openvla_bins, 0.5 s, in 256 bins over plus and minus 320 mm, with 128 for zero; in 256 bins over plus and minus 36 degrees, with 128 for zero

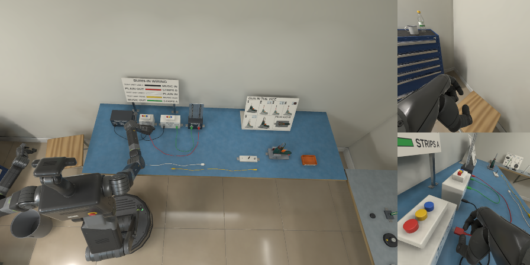R -403 -24 1914, -2 15 99, 100 9 0, 4, tips 18 33 106, 18 59 108, 7 45 63, -10 43 56, -22 42 51. L -1170 111 1635, 13 -16 98, 96 25 -8, 13, tips 17 -27 107, 17 -67 108, 7 -44 74, -10 -40 66, -22 -39 59. Base. Camera 1710, 5 -49 -87

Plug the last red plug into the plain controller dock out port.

128 125 129 128 127 128 1 128 128 128 128 128 128 128 128 128 128 128 128 128 128 128 128 128 128 128 128 128 36 128 128 128 128 128 128 128 128 128 128 128 128 128 128 128 128 128 128
